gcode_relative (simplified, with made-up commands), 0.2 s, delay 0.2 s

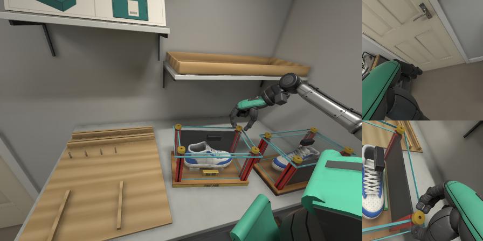R 329 -597 179, -1 0 -100, 96 29 -1, 28, tips 15 25 124, 24 68 125, 6 68 125, -10 40 62, -21 39 56. L 443 427 421, 0 1 -100, -100 0 0, 96, tips 15 12 123, 21 -106 124, 4 -106 125, -13 -107 122, -28 -104 102. Base. Head -42 26. Camera 127 -61 493, 61 -60 -52, -66 -75 9

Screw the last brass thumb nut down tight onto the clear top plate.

T1 G91 G1 X-0.3 Y0.1 Z-1.9 A0.3 B0.1 C21.0 S27.8
T1 M100 (ring) 0.0 -0.1 1.3
T1 M100 (little) -0.5 1.1 0.9
